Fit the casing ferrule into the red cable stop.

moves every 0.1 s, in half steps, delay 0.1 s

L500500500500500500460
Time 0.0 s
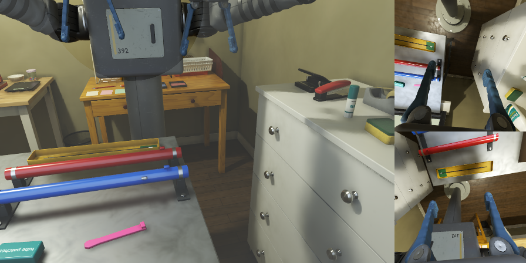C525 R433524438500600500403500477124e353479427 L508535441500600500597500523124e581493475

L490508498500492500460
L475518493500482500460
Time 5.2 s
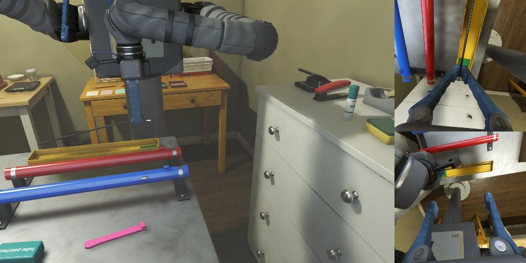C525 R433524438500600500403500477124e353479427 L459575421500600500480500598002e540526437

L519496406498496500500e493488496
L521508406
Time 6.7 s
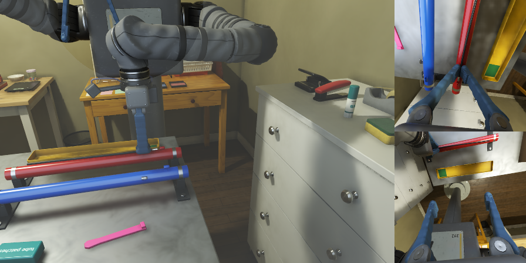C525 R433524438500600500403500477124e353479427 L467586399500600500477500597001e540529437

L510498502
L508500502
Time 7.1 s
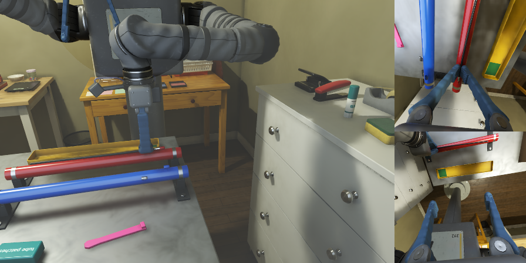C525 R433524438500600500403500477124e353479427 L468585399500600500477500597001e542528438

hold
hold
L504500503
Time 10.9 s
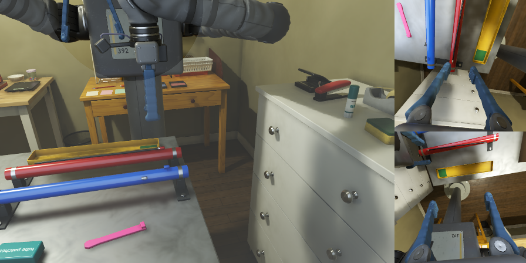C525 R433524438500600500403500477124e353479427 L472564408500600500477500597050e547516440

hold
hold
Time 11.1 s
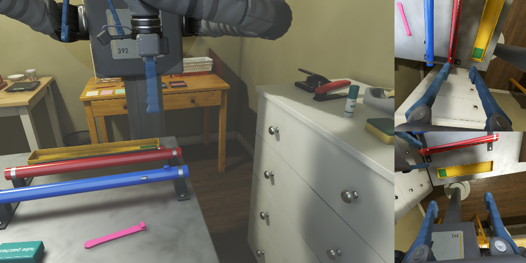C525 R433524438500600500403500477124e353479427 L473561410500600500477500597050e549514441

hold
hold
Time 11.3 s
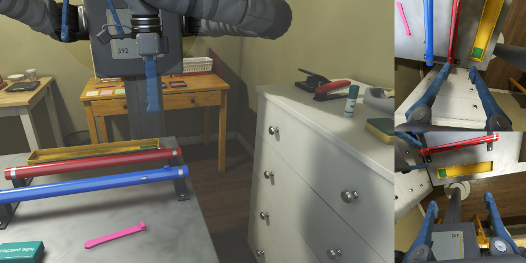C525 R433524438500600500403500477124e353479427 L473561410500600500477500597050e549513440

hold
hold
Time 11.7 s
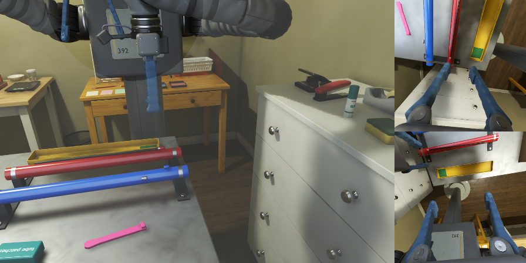C525 R433524438500600500403500477124e353479427 L473561410500600500477500597050e549513440

hold
hold
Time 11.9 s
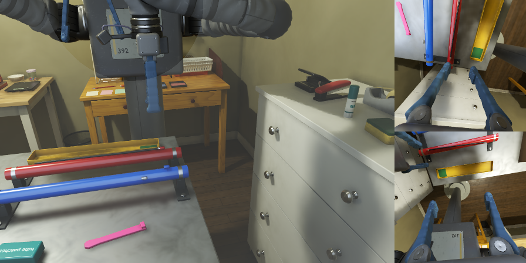C525 R433524438500600500403500477124e353479427 L473561410500600500477500597050e548513440

done
